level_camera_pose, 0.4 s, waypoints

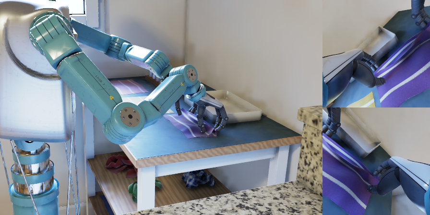R 176 484 1289, 5 100 2, 93 -5 37, 36, tips 15 21 124, 21 72 125, 4 72 125. L 104 485 1469, 5 100 2, -93 5 -37, 36, tips 15 -21 125, 21 -72 125, 4 -72 125. Base. Camera 508, 1 31 95, 100 -2 0
R544621572505600502593495537036t500500500i500500500m500500500 L526621617505600502407505463036t500500500i500500500m500500500 B500500500

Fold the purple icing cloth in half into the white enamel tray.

R544616573504600502593495538035i500501500 L526617617t500501500
